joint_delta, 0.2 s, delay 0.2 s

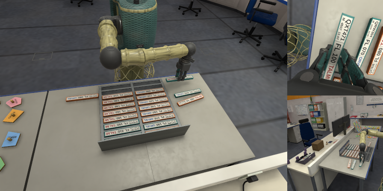R joints 99 7 86 109 -83 -85 13, 531 227 75, 0 1 -100, 100 -4 0, 29. Torso joints 538. Base. Camera 1237 -272 817, -61 20 -77, 25 97 5

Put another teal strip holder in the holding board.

R504624503603504490479490 T502 B500500500
